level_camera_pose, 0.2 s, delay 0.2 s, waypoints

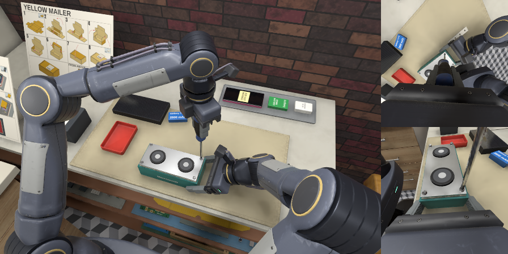R -12 716 373, -77 58 27, 33 0 95, 90. L 3 522 403, 0 100 0, 47 0 -88, 29. Base. Camera 1542, -3 79 61, 100 4 0
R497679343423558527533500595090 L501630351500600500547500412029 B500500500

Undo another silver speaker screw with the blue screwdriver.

R496679343422557526532500595080 L501631350500600500598500482000
